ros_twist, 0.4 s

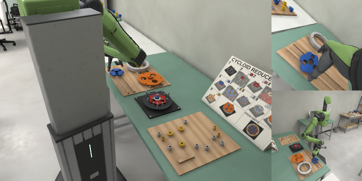R 308 -434 906, -1 -3 -100, 0 -100 3, 67, tips 15 -10 124, 15 101 125, 6 43 74, -10 40 66. Base. Camera -776 209 1570, 66 -50 -56, -59 -81 2

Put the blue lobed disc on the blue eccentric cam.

twist: {linear: {x: -0.001, y: -0.021, z: -0.027}, angular: {x: -0.02, y: -0.01, z: -0.17}}
gripper: {position: 0.067}
thumb: {thumb_x: 0.000, thumb_y: 0.000, thumb_z: 0.000}
index: {index_x: 0.000, index_y: 0.000, index_z: 0.000}
middle: {middle_x: 0.000, middle_y: 0.000, middle_z: 0.000}
ring: {ring_x: 0.000, ring_y: 0.000, ring_z: 0.000}
cmd_vel: {linear: {x: 0.000, y: 0.000}, angular: {z: 0.000}}
